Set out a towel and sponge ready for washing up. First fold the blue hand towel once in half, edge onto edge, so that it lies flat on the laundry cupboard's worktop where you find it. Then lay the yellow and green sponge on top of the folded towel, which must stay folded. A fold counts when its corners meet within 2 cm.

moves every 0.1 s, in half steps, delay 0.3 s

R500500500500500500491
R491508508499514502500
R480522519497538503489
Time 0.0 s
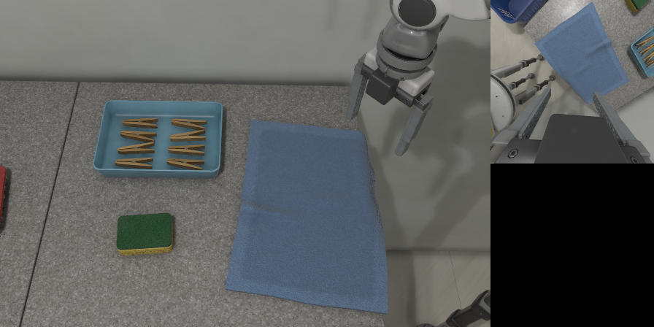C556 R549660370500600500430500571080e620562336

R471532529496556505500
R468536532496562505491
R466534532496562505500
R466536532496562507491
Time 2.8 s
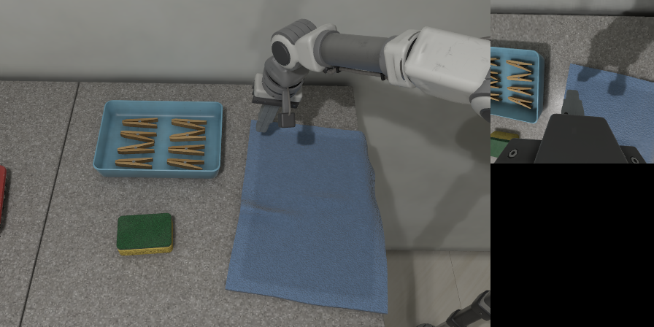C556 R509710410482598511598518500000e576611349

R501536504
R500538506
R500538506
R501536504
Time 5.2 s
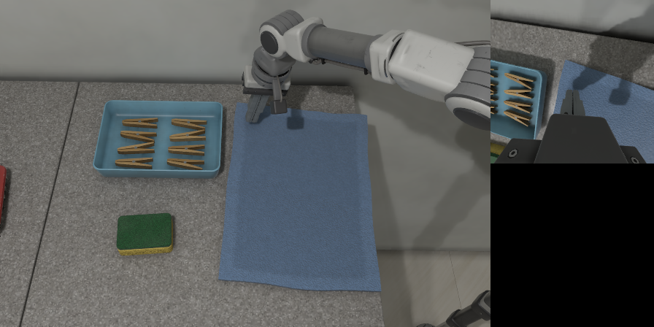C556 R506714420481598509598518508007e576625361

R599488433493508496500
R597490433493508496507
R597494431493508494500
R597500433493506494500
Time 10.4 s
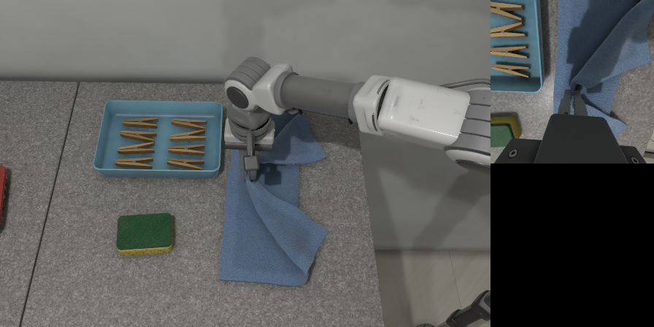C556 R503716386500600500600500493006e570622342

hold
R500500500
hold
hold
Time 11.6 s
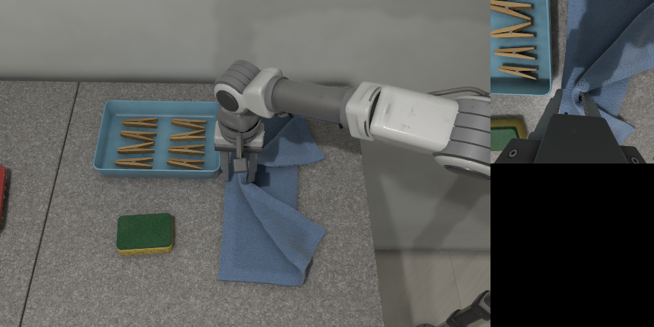C556 R498717386500600500600500493037e569628344

R603466541501522504500
R614476544501528504500
R616494544501528502500
R610510543499524502500
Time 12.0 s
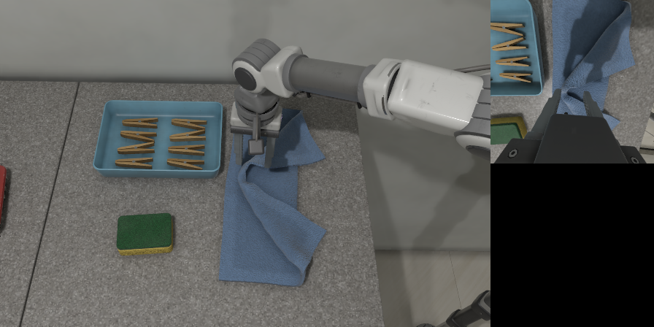C556 R505709389499600500599501488042e572617343

R592524535500518500500
R573530528500512500500
R542524514500506500500
R519510508
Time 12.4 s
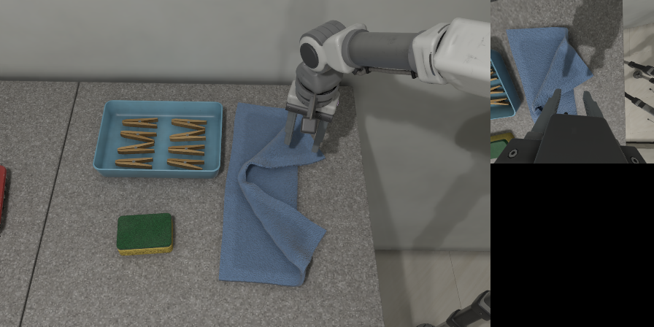C556 R531707399496600501595505469042e580600342

R502502501
hold
hold
hold
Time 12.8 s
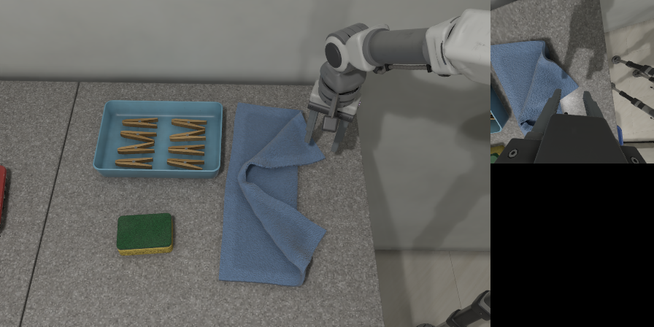C556 R538711402495600501594505465042e582597345

R500508500
R501532504502498501500
R500552506
R501558502
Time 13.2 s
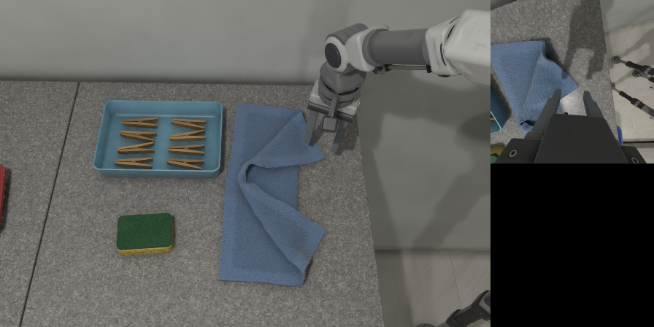C556 R538711402496600501594505465042e582597345

R501546502
R501526502
R500512500
hold
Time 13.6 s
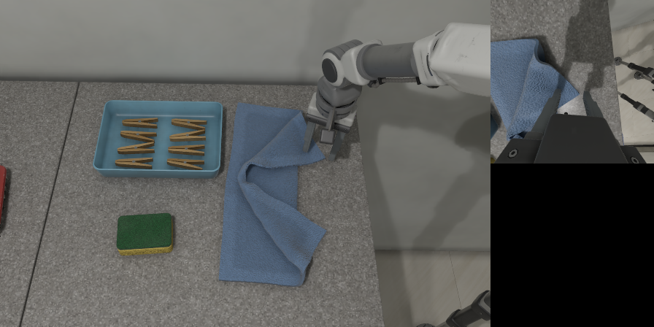C556 R538721402495600502594505466042e579602347

R500506500501500498492
R496504501499500496500
R493506502497500495490
R491504504497500495490
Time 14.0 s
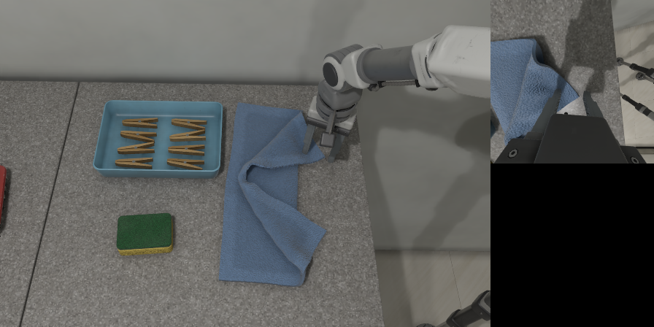C556 R538722403494600502594506466041e579603348

R491506502499500498490
R489506503501500498490
R491504502501500498493
R489504501499500498494
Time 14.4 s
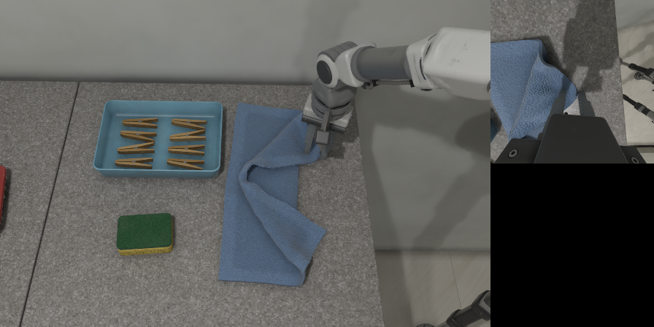C556 R536722403496600502594504466017e578605348

R493506502
R496506501500500500495
R498504499500500500500
hold
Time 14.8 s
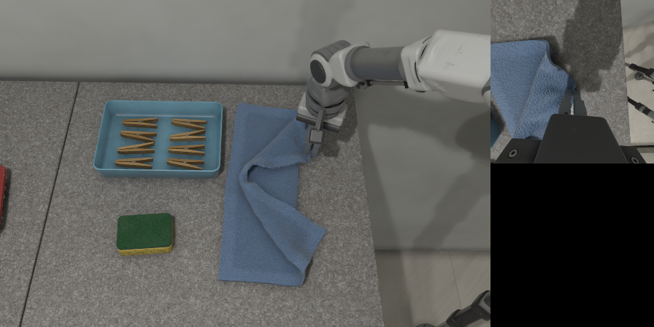C556 R535721404496600502594504466004e578607348

hold
hold
R492476506502504501500
R483450514502508501500
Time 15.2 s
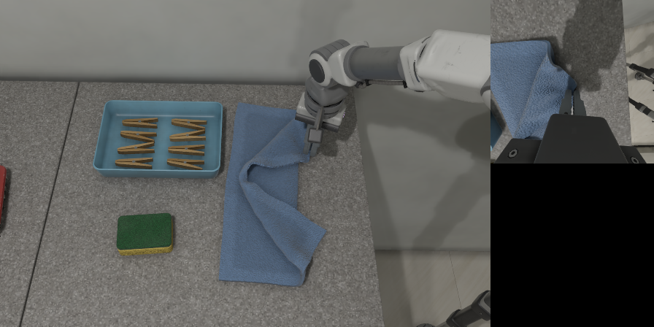C556 R534722404496600502594504466003e577607348

R467430528505514504500
R456434537507522506500
R442444550510530507500
R433462558514534508500
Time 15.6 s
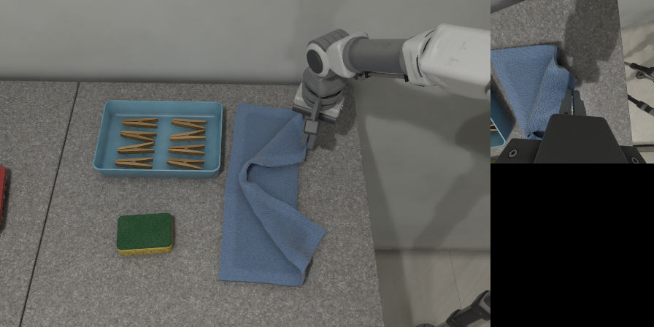C556 R532715406496600503593505463003e578605347

R428490562514534510500
R428514560513534512500
R435536558514532510500
R440546549512528510500
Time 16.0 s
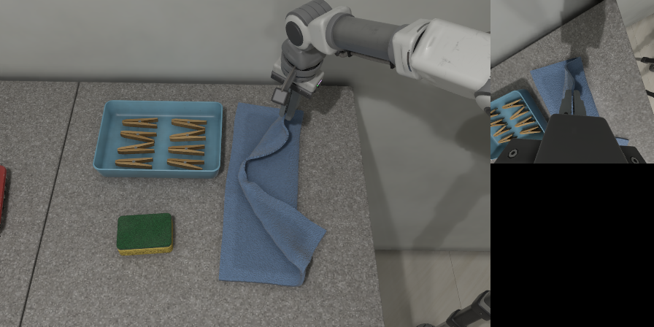C556 R520705416493599512583513445003e577609348

R455550539508522507500
R466546530507518506500
R481530515
hold
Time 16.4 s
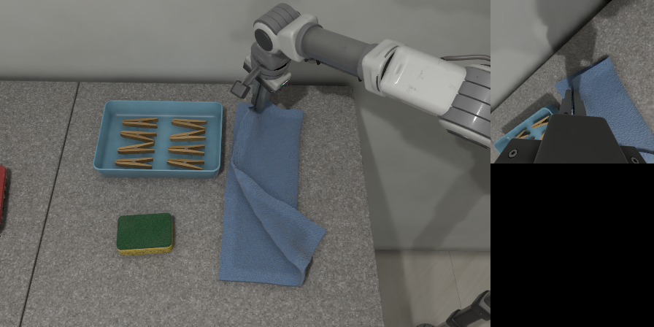C556 R507712427490597522568522431003e573627355

R499500502501500502500
hold
hold
R493502504503500503500
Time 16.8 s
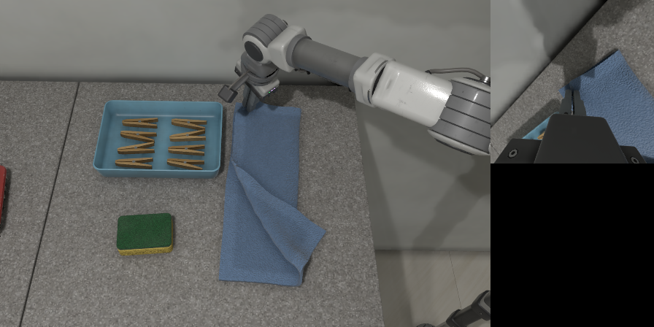C556 R503717430490596525564525427003e574638360

R485502508505500506517
R484500512506500508500
R488496513506500508528
R491490510505500506500
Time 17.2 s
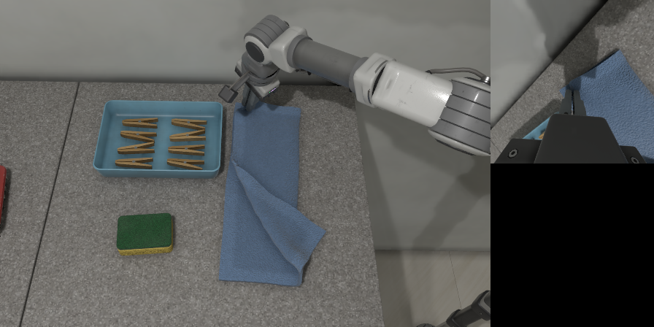C556 R503717430488596526563528428003e574637360

R491488508503500505500
R496474505
R502460494500498500500
R515460463499486496500
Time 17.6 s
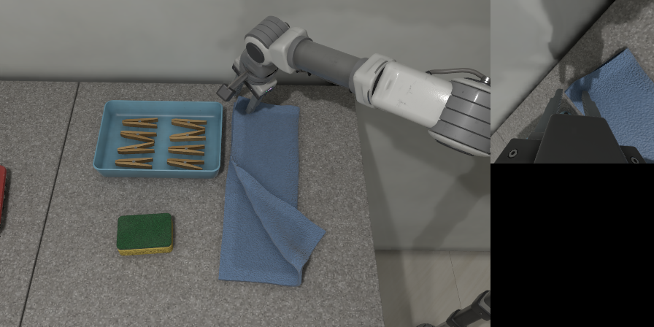C556 R500716433484594529562533429036e574637359

R533470430496472493503
R546480401493458490500
R553486390491450487500
R556494387490448485500
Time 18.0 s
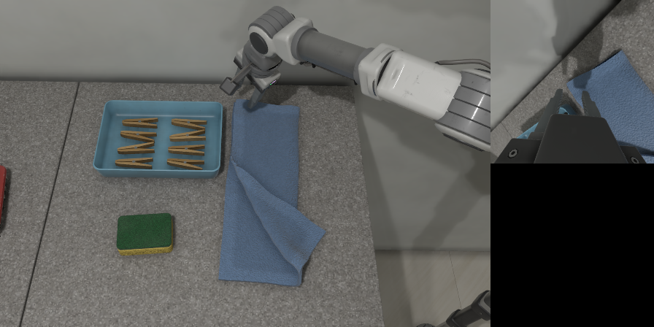C556 R502710429482594528567532433037e573629356

R557494385490448485503
R557492385492448485500
R557492385492448485500
R557498385492452485500e525448457
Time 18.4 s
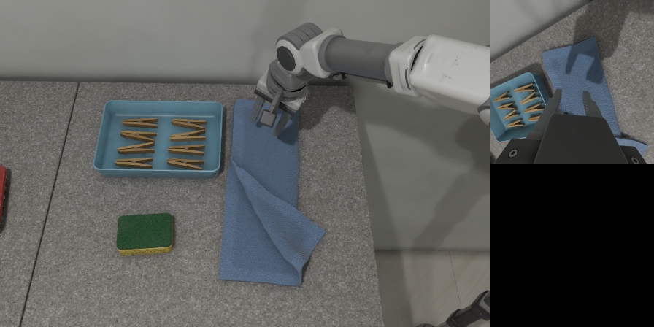C556 R512707406483597516588523458042e576607343

R556506387492454485500
R552516392491462487500
R549524404493468490500
R541526416494474492500
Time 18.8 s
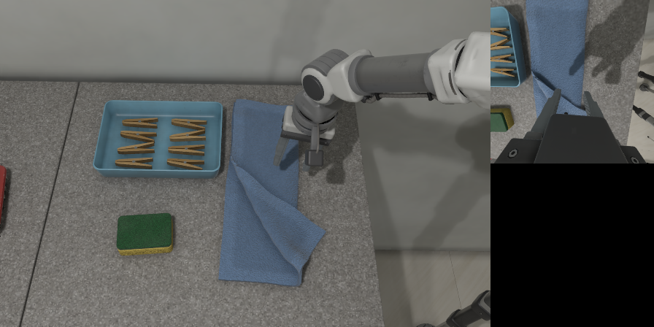C556 R524706383488599506599512491042e582593334

R533522430497480495500
R521512458499488496500
R509506482499496498500
hold
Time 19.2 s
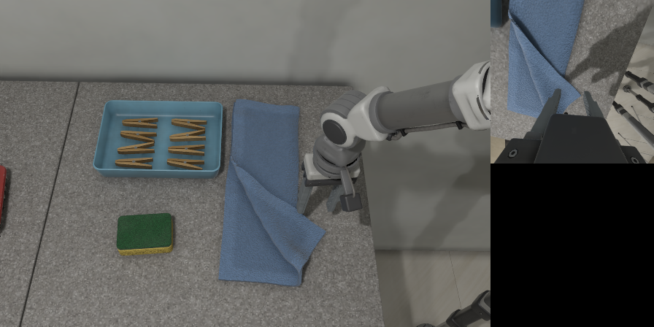C556 R533710364494600500599506513042e586587327

hold
hold
R499520502
R499544502
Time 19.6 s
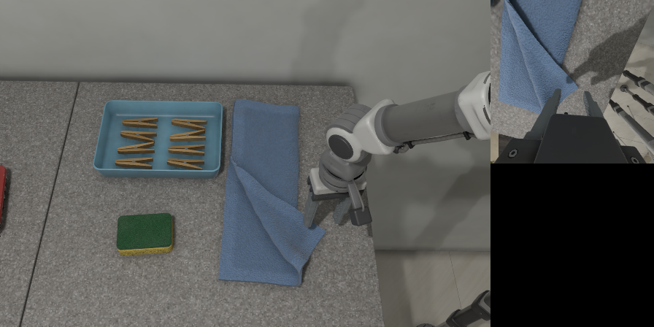C556 R535711360495600499599505516042e586586325

R499556502
R499550502
R500534500
R500518500
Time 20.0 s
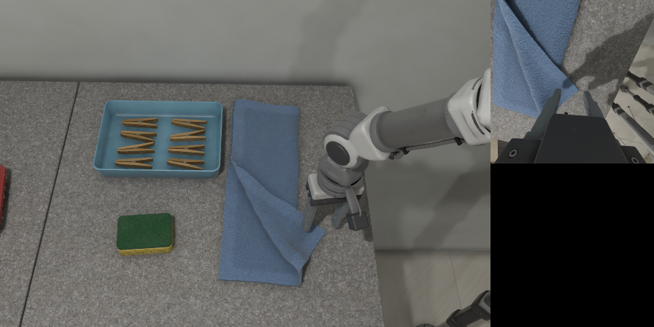C556 R535717360495600499599505516042e584589326

hold
R500508500499500498491
R498506499
R496504499500500494490
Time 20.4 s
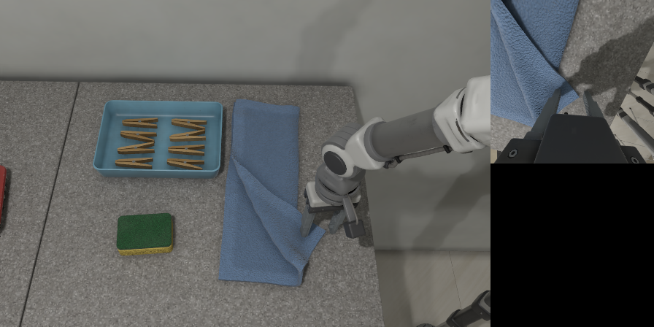C556 R535722360494600499599506516042e582593328

R492504498
R490504497501500496490
R488504497
R490504497501500498493
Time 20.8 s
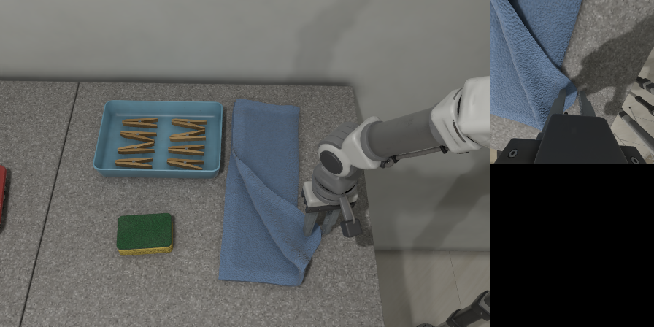C556 R534722360496600499599504516024e581593328

R488504497500500500493
R492504498
R494506498
R496504499
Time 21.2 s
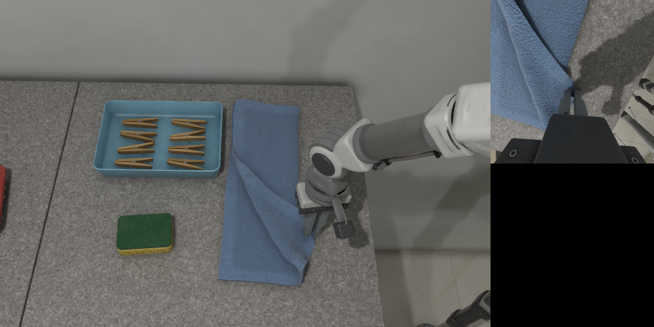C556 R532722360497600499599503516006e580595327

R498504499501500498490
hold
hold
R491476495500496500500
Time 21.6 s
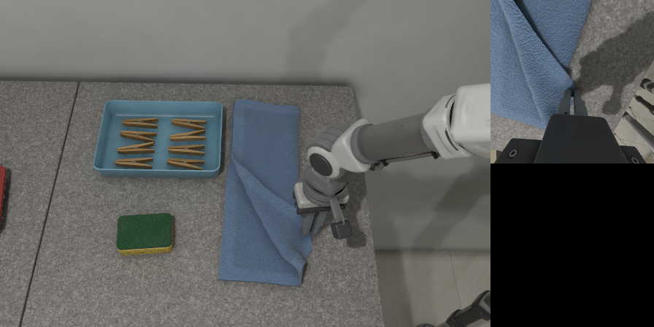C556 R531722360496600499599504516005e580595326

R482452491500492500500
R465434484500484500500
R453436476501478498500
R434446468501470498500
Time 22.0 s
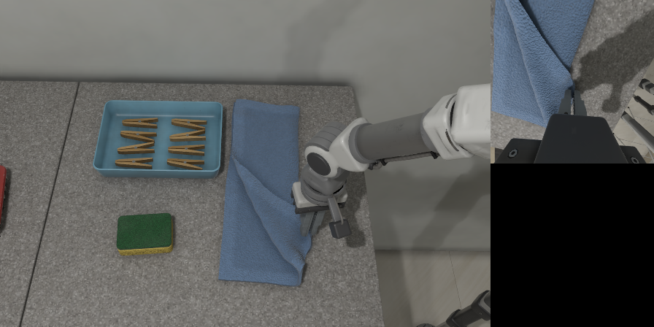C556 R529719359497600499598503518004e580595326

R425464464501464498500
R421490462501462498500
R422512460501462498500
R427532464501466498500
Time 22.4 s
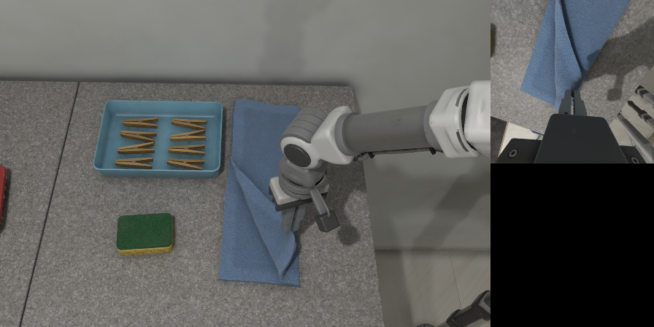C556 R519707354498600499594502534004e582592322

R436542469500470500500
R449546477500476500500
R461542482500482500500
R480528490499490502500
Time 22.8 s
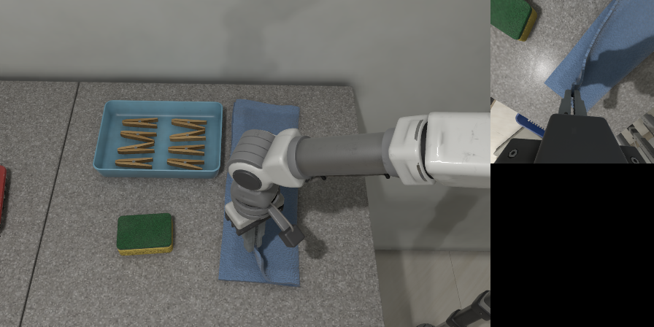C556 R503710346500600500582500557004e575604322

R493510496
hold
hold
R492506498
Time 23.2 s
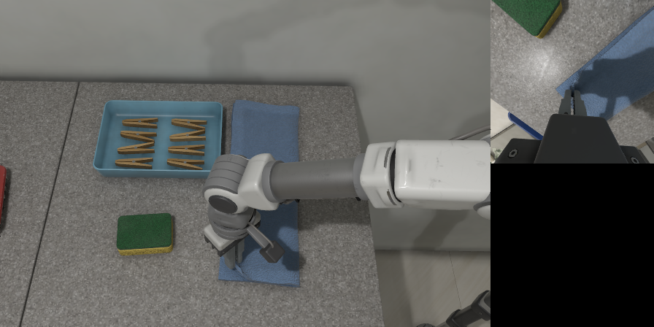C556 R497717343500600500576500565004e570615322

R487510496500500500515
R485508494
R488500492500500500525
R488496490
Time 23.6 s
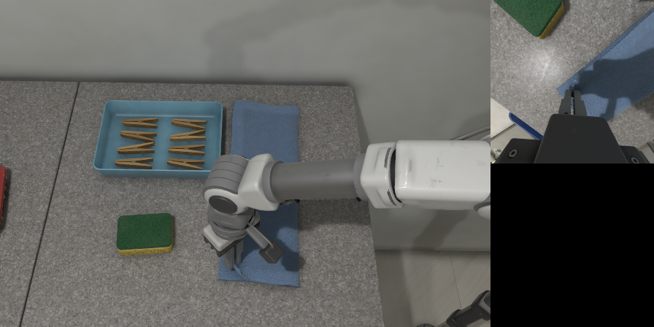C556 R496717343500600499576501565005e570615322

R488492490
R493476494
R494460500502498501503
R475452515504488507500
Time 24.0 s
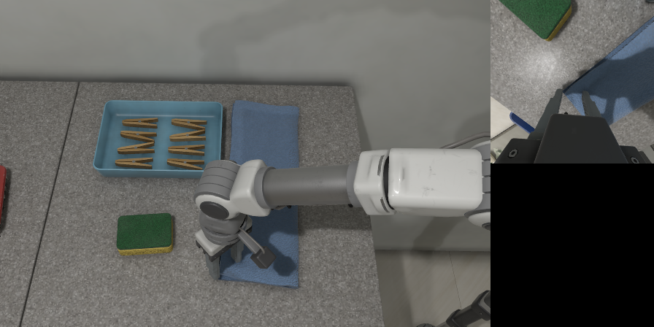C556 R493718341500600499576500565037e569619322

R453454526506476514508
R447468530509464519500
R453482526510458524508
R455490524511456526500
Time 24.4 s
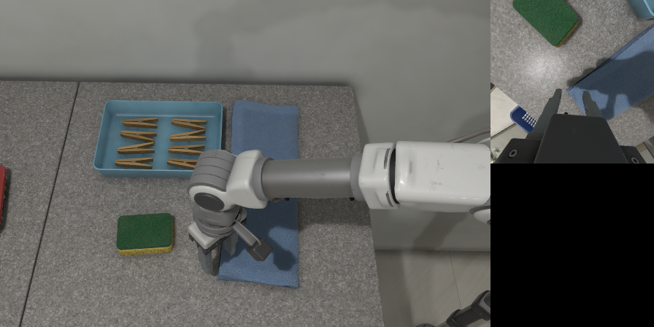C556 R489710342496600501572502569046e570617322

R452490528511456528508
R450490529511454528500
R451490525511454526508
R451488525513454527500
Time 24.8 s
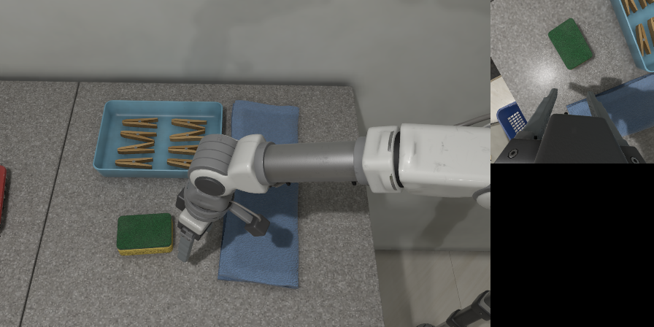C556 R479706348479598505548506587062e570615325

R451490525511456526508
R451490525511456526500
R453490524509458526500
R471492514506472516500
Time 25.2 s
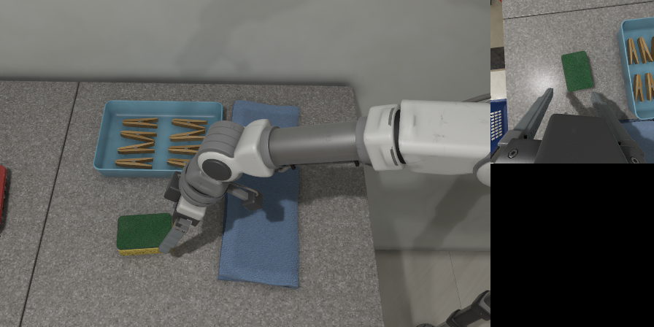C556 R469704353460592502516505599078e571613332

R490498505502490507500
hold
hold
R491528502499500502500
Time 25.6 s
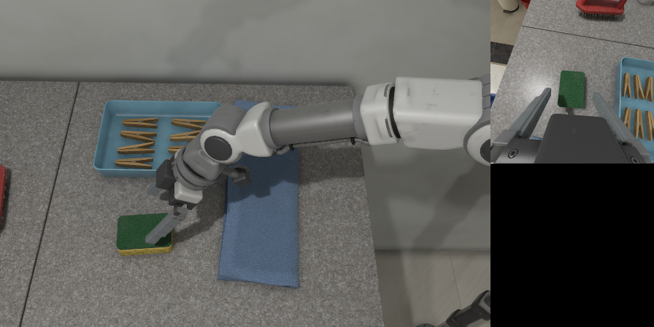C556 R462702357448585496492500600080e572616341

R484554499498500506500
R477570500498500506500
R473562498500498506500
R474554497
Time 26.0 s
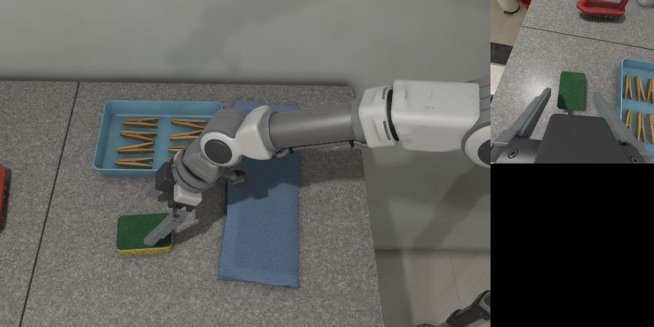C556 R461705357447585496492500600080e572617342

R476542497
R486522498
hold
hold
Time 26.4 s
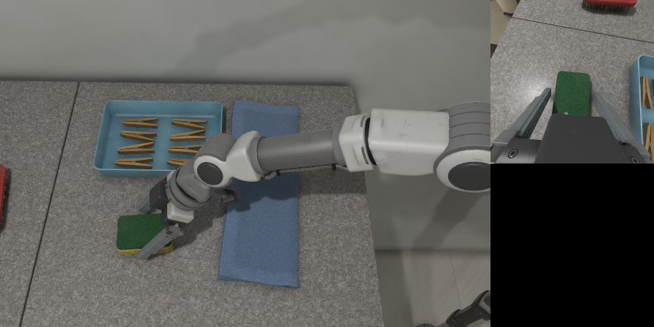C556 R455718357444583495491500600080e569631343

R500500500500500500460
hold
hold
hold
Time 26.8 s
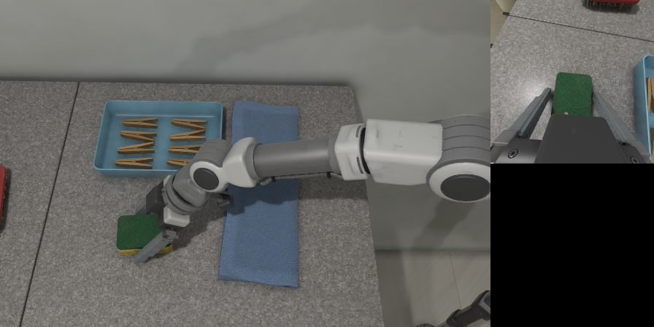C556 R454719356444583495491500600080e568636342

hold
hold
hold
R500502500500500500497
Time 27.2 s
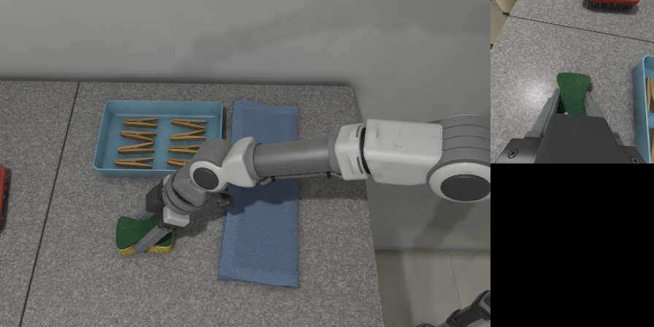C556 R454719356444583495491500600042e568636342

hold
hold
hold
hold
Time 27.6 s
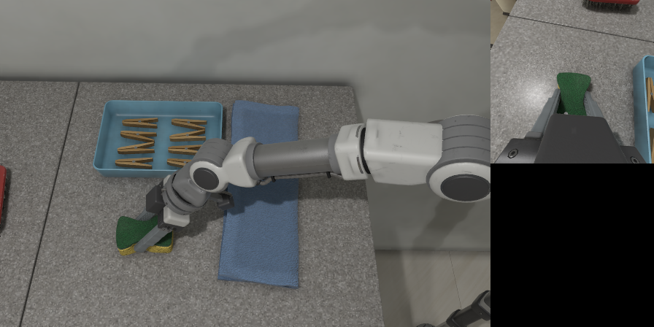C556 R454719356444583495491500600042e568636342

R508476507
R521448513
R537422523500502500500
R554422528
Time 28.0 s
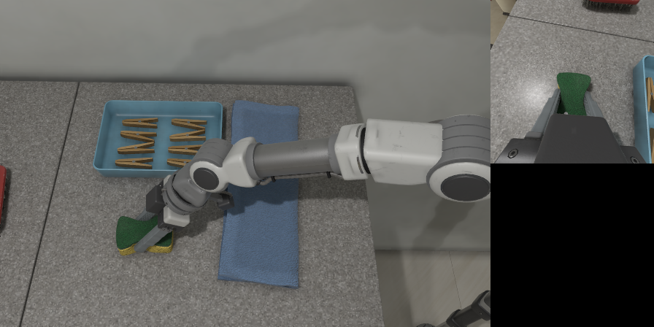C556 R454719356444583495491500600042e568636342

R572446540498506499500
R588476547498508499500
R599496554501510498500
R599502554501510498500
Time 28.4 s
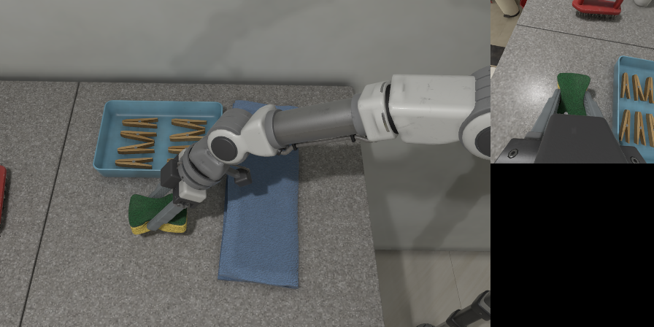C556 R463705361444583496492500600042e572618345

R599506554501510498500
R598506556498510499500
R599510554498512499500
R594518550499510498500
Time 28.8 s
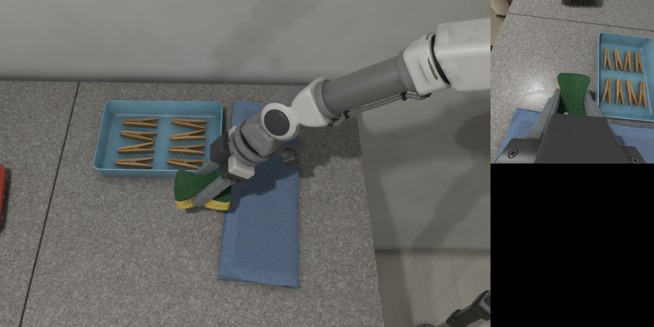C556 R483704372444583500500500600041e583601354

R572538538501506498500
R548554527
R525558514
R514544508
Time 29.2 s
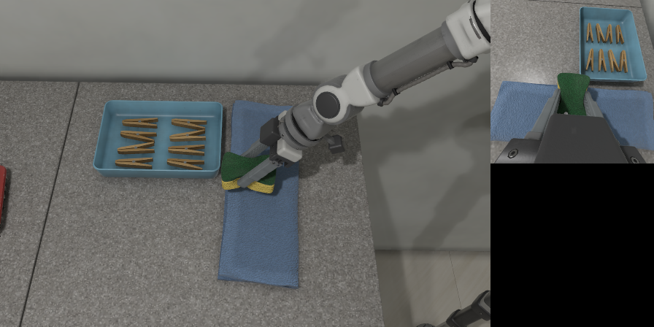C556 R502706383444583504507500600041e594593364

R505524504
hold
hold
hold
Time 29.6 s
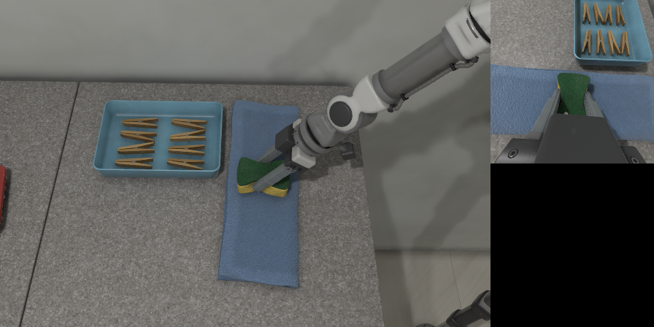C556 R507716386444583504507500600042e597598373

R502502501500500500521
R502502501500500500538
R502500501
R500494500
